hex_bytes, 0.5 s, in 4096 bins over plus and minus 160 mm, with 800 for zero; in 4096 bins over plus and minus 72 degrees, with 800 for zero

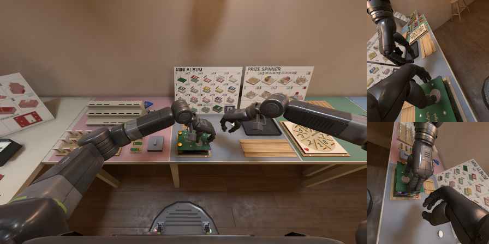R 215 471 366, 0 100 0, -82 0 57, 8, tips 15 35 124, 24 59 125, 6 59 125, -10 40 66, -22 39 59. L 97 510 331, 0 100 0, -99 0 -17, 42, tips 15 -18 125, 24 -75 125, 7 -75 126, -10 -40 66, -21 -39 60. Base. Head 0 47. Camera 602, 0 75 66, 100 0 0

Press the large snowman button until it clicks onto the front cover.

8007FC800800800800EA18008008008008008008008008008008008008008008008018B18BE8008008008FF800800800800800800800800800800800800800800800800800800800800
